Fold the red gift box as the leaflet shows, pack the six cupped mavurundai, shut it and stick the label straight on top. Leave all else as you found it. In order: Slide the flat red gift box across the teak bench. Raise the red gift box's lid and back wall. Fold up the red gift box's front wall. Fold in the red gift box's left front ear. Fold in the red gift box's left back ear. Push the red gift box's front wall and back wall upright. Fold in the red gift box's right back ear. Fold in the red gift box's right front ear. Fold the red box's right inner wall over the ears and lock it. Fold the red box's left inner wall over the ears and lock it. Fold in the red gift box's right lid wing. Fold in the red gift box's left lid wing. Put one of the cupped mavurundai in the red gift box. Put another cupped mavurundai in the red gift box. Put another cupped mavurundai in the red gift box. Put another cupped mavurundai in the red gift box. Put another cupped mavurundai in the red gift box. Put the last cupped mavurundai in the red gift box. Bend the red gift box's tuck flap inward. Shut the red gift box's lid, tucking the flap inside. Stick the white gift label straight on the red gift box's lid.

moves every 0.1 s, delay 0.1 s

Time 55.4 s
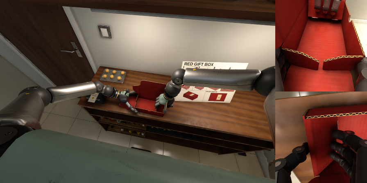C555 R545661332496600506402495520033t500474645i523528647m500524647r477522647e607555298 L502666342589543485484500401120t500573646i523430648m500435647r477434647e396589304 E511555

R503505498t500515494i500491498m500489497r500493497 Lt500498501i500503501m500502501
R504504498500500501500i500492498m500490498 Lt500499501i500501500m500502501
R504503498501500503500t500510497i500495499 Li500499500r500500501
R504501499502500506500t500508498i500497500m500494499r500493498 Lt500499500m500501500
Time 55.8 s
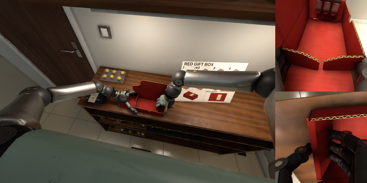C555 R546663332496600506402494520021t500480643i523521645m500519646r477519646e608556297 L502666342589543485484500401122t500575645i523431648m500435647r477434647e396589304 E511555

R504499499502500510500t500507499i500497500m500493499r500492498e519501486 Lt500498501i500501500
R504499498502500511500t500508498i500496500m500493498r500492498 Lt500495502i500505502m500503501r500502501
R504498498503500511500t500509497i500496499m500491497r500491497 Lt500494503i500506502m500505501r500503501
R504498498502500509500t500510497i500495499m500490497r500490497 Lt500494502r500504500
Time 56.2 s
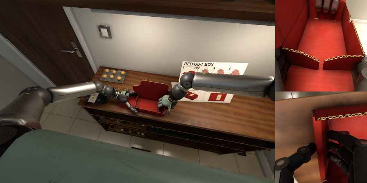C555 R547664332483598509404482520016t500484642i523519645m500518646r477517646e616557291 L502666342589543485484500401122t500575645i523431648m500435647r477434648e396589304 E511555

R502498499501500506500t500510497i500495499r500490497 Lt500494502i500504501m500505501r500504501
Rt500511497i500495499m500490497r500489497 Lt500492503i500504501m500506501r500505501
Rt500512495i500494498m500489496 Lt500493502
R500499499t500514495i500494498m500489496r500488496 Lt500495502i500502501m500505501r500503501
